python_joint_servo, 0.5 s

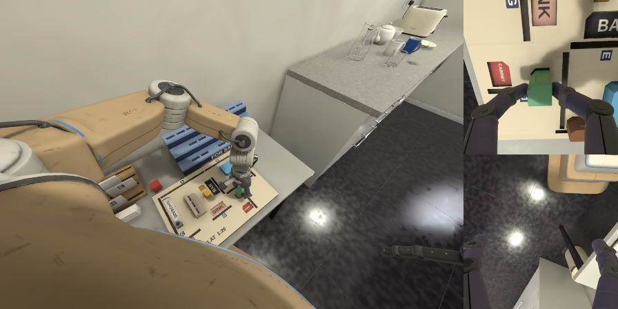R joints 127 49 -118 138 -74 16 85, 281 -303 279, 0 0 -100, 0 100 0, 126, tips 0 -74 146, 0 74 147. L joints 76 15 -105 88 -70 -13 50, 352 146 60, 0 0 -100, 40 92 0, 21, tips 0 18 145, 0 -20 146. Torso joints 562. Base. Head 29 52. Camera 84 35 665, 54 30 -79, 48 -88 0
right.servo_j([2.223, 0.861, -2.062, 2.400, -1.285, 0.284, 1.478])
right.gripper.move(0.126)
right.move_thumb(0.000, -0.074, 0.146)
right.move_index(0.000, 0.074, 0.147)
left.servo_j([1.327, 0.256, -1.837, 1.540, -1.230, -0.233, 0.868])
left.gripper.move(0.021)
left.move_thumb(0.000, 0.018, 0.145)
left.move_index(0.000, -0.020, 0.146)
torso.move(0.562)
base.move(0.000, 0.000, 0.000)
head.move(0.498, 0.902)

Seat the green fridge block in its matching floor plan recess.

left.servo_j([1.327, 0.254, -1.839, 1.537, -1.237, -0.230, 0.869])
left.gripper.move(0.006)
left.move_thumb(0.000, -0.008, 0.132)
left.move_index(0.000, 0.020, 0.124)
head.move(0.495, 0.903)
